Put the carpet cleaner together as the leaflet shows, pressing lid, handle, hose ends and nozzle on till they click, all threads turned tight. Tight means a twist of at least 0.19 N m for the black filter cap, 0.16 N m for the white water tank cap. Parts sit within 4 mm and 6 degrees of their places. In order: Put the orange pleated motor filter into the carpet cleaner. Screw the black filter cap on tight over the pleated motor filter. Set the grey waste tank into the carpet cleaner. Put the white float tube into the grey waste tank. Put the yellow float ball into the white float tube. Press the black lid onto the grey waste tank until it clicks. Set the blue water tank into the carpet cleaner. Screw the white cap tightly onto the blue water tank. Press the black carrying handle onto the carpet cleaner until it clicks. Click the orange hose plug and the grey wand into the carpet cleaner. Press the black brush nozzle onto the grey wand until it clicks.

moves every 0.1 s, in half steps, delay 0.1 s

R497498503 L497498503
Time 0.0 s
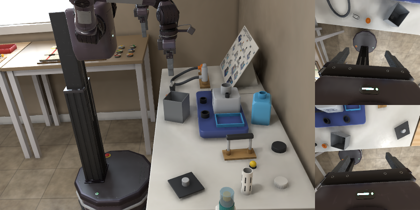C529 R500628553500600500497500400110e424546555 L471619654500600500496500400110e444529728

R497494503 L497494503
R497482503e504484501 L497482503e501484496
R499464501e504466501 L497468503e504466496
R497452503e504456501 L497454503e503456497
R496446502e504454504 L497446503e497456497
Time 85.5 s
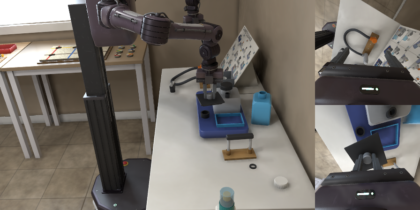C529 R542669572500600500598500479026e491576525 L538652725500600500596500528110e477560762

R534470595501508499500e567454571
R536476594500508500500e568456585
R536480594500508500500e561472590
R536484596501508499500
R536488596501506499500e546494592
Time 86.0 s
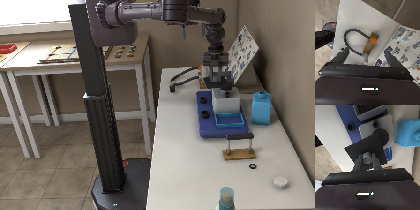C529 R552663599500600500596500471026e507567546 L538653726500600500596500528110e477560762

R536488594500506500500e542490602
R536488594500508500500e535494606
R536490596501508499500
R534496592501508499500
R526510571501506499500
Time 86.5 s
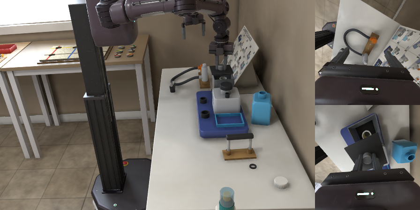C529 R563661626499600500593501464026e516567574 L538652726500600500596500528110e477560762

R517524549500504497500
R508528521
R500524503
R497520494
R496518496
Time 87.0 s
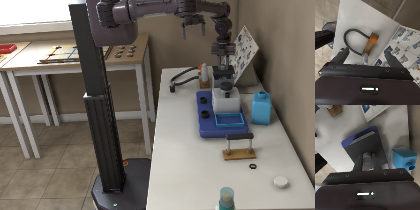C529 R566668633500600500593500462026e516572583 L538652725500600500596500528110e477560762

R496510499
hold
R497498497
hold
hold
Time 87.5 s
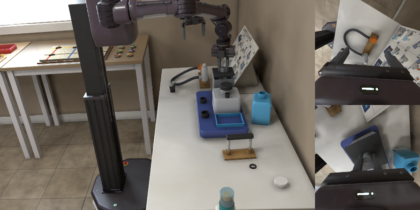C529 R566669633501600500593499463026e516573583 L538652726500600500596500528110e477560762

hold
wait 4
R496498496
R496498493
hold
hold
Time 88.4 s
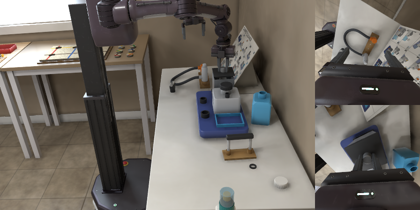C529 R566669632501600500593499462026e516573582 L538652725500600500596500528110e477560762

hold
R496504502501500501500
R496508502
R497510500
R497510497
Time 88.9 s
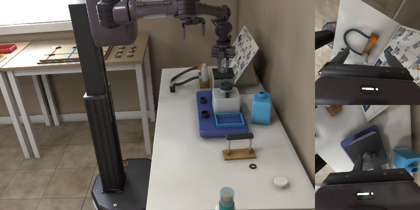C529 R566671633500600501593500463026e516574583 L538652725500600500596500528110e477560762

R497512497
R497512497500500500500
R496506499
hold
hold
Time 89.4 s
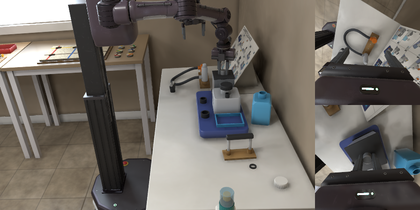C529 R566673633500600500593500462026e516576584 L538652725500600500596500528110e477560762

R496510499
R496516499
R496522499
R496526499
R496526499
R496524499
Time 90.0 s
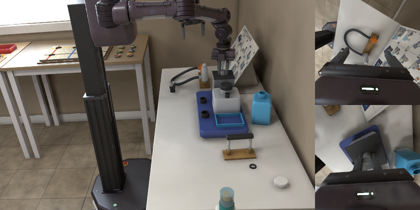C529 R566674633500600500593500462026e516576585 L537652725501600500596499528110e478560761

R496514499
R496504499
R496502499
hold
R494502497
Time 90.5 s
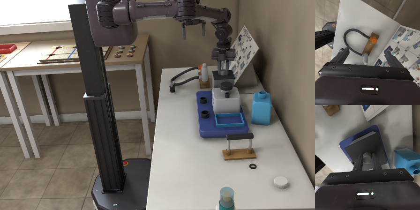C529 R566674633500600500593500462026e516576584 L538653725500600500596500528110e477560761

hold
R494502497500500500512
hold
hold
hold
hold
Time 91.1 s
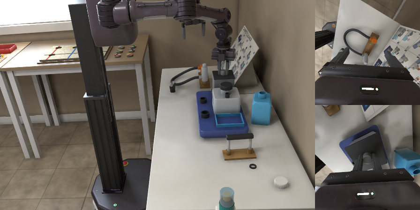C529 R566674633500600500593500462030e516576584 L538652725500600500596500528110e477560762

hold
R496496499
R496466496
R498434487500498500500e501460487
R503440450500492500500e499456463
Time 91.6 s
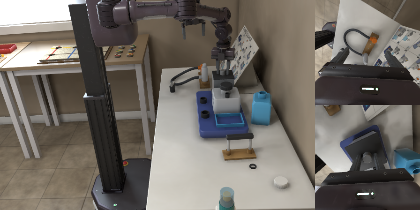C529 R566669632500600500593500463038e516571582 L538652726500600500596500528110e477560762

R506468415500488500500e495470444
R509498394500486500500
R509520394501484501522
R508524406500486500500
R506518429500488500500
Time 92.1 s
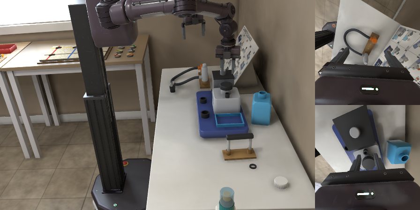C529 R568666609500600500597500474038e514568564 L538652725500600500596500528110e477560762

R501508460
hold
hold
hold
hold
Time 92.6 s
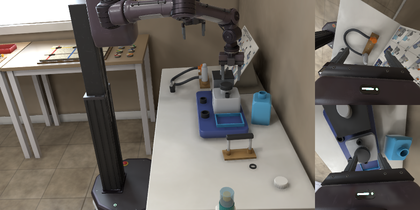C529 R569667602500600500598500478060e513568561 L538652726500600500596500528110e477561762

hold
B501497502
B505489508
B511477516
B518465524
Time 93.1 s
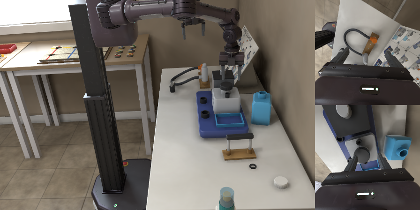C529 R571667602500600500598500480060e517568559 L537653725501600500596500530110e476560758

R501504487 B522456531
B526450536
B528446538
B528445539
B527447538
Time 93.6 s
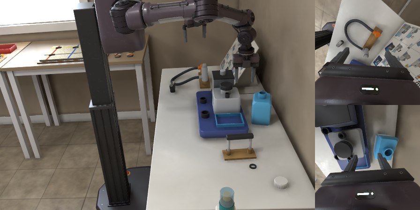C529 R588668592500600500600500492060e540568544 L539652710500600500591500541110e473560736

B525451535
B522458530
B517467524
B511478516
B505489508
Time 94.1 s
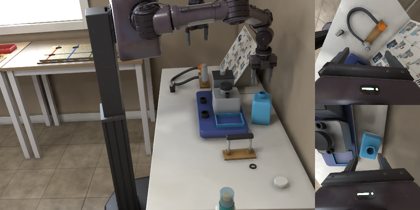C529 R603668588499600501600501504060e560568534 L541652699500600501586500552110e472561719

hold
hold
hold
hold
hold
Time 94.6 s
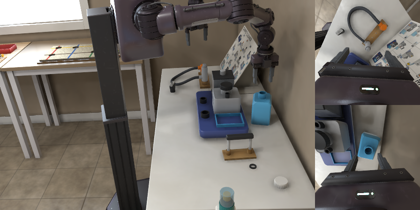C529 R603667589500600500600500505060e560568535 L540652700501600500585500552110e472561718

hold
hold
hold
hold
R497522497
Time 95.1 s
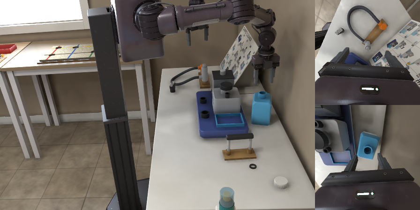C529 R604668588500600500600500505060e560568534 L540652699500600500585500552110e472561718

R498548496
R500560494
R500558497
R497552497
R497544497
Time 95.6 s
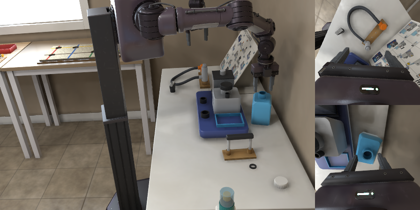C529 R604681588499600500600501505060e560577538 L541652699500600500585500552110e472561718

R497526497500500497500
R497508497
hold
R497498497500500500470
hold
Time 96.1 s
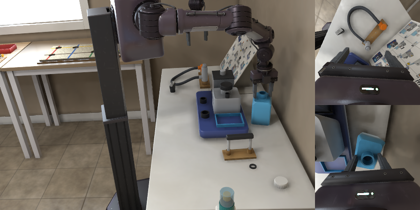C529 R604686588501600500600499505060e560580538 L540652699500600500585500552110e472561718

hold
hold
hold
hold
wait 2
R496462496500496500500
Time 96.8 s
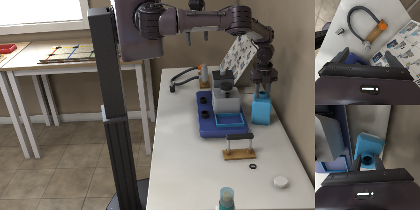C529 R604686588500600500600500505036e560580538 L540652699500600500585500552110e472561718

R490424493500492500500
R483400489500480500500e500432470
R470394485500466500500e495424468
R464394483500458500500e490428464
R458400480501454501500e486434462
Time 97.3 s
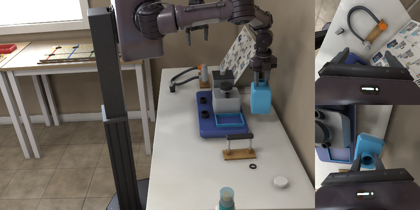C529 R599664586501600500597499524036e559562528 L540653699500600500585500552110e472561718

R455410477501446501500
R450426475499438501500
R447450475499436501500
R447470475500436500500
R447480475500436500500
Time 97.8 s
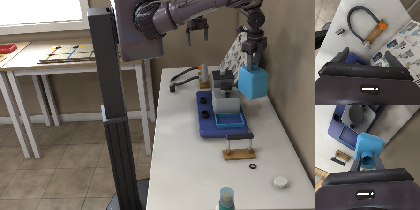C529 R586645580500600500570500571036e554549516 L540652699500600500585500552110e472560718

R447484475500436500500e482476475
R447488475500436500500e481476474
R445492476501436501500e484486474
R447506475500436500500e486492476
R450524475500438500500
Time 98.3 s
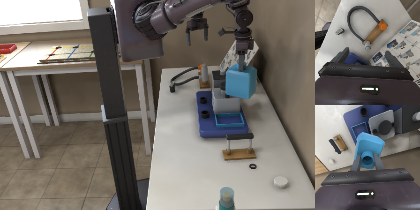C529 R572642574500600501516499599036e549544508 L540652699500600500585500552110e472561718

R453556478500444500500
R458584480500452500500
R471588487499468501500
R486574492501484501500e520550505
R493550496501494501500e516548501
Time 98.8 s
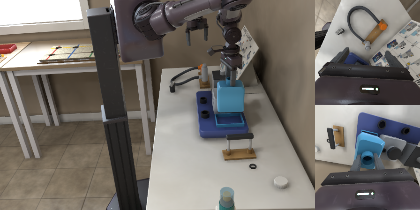C529 R562660570500600500473500596036e552553507 L540652699500600500585500552110e472561718

R496530496500498500500e510528504
R499520499
R499518499
hold
hold
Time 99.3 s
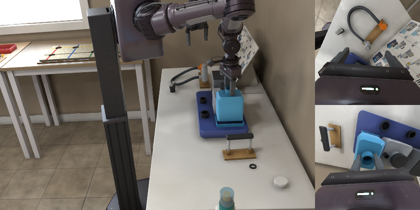C529 R562669570500600500471500596036e554558508 L540652699500600500585500552110e472561718

hold
hold
hold
R499504499
R500510500501500499500e503516497
R499512499e503526494
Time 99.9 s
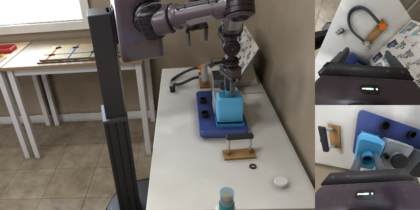C529 R562670570500600501471499596036e554559508 L540652699500600500585500552110e472561718

R500514497e504524498
R499518499e506520505
R497522497
R497514497
hold
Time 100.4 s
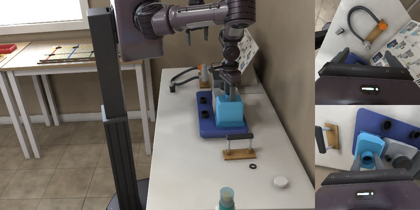C529 R562675570500600501471500596036e555564508 L540652699500600500585500552110e472560718

hold
R499500499500500500511
hold
hold
hold
hold
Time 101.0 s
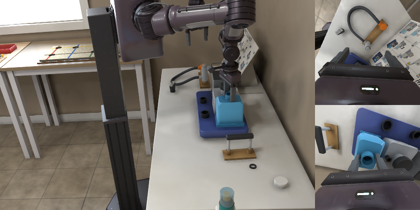C529 R562675570500600500471500596047e555564508 L540652699500600500585500552110e472560718

hold
R497478497
R498444496
R502422486
R509418464500496500500
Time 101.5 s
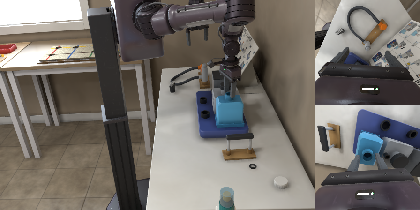C529 R562665569500600501471500596047e552559504 L540652699500600500585500552110e472560718

R516448439500492500500
R523500417500492500500
R527538404500490500520
R529550401500490500500e464550439
R528550403500490500500e458560436
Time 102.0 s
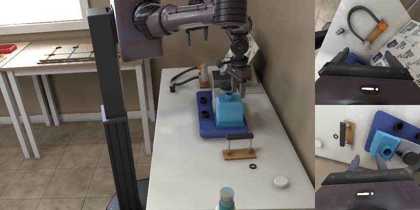C529 R569665548500600501463499593051e542562487 L540652699500600500585500552110e472560718

R525550403499490499500e459550448
R527548404499490499500e462542459
R528548406500490500500e469534471
R527548407500490500500e475526477
R527550407499490499500e482524484
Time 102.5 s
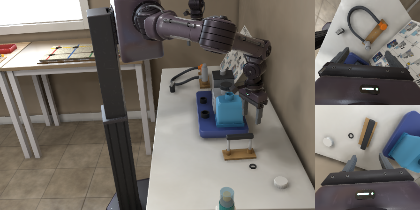C529 R577679521500600501455499589067e531573475 L540652699500600500585500552110e472561718

R528550406499490499500
R527550407501490499500
R527550407501490499500
R528550408499490499500
R527550410499490499500
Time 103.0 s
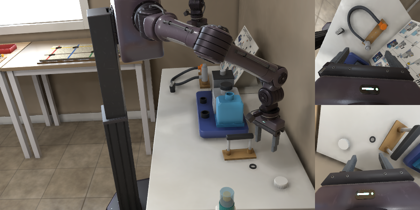C529 R585693496500600501447499584067e530578474 L540652699500600500585500552110e472561718

R527552410500490500500
R524548419500490500500
R520540429500492497500
R513526451500496497500
R504508479499498499500
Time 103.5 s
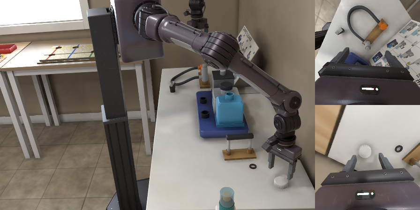C529 R591705475500600501440499580067e535585479 L541652699500600500585500552110e472561718

hold
hold
hold
hold
hold
R499500501
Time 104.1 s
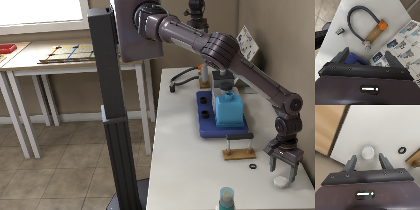C529 R592705475500600500440500580067e535585479 L540652699500600500585500552110e472561718

hold
R497498503
hold
hold
R500516503
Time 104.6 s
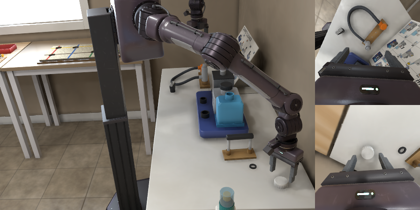C529 R592706475500600500440500580067e535585479 L540652699500600500585500552110e472561718

R500534506
R499544504
R499542501
R497526500
R496508502
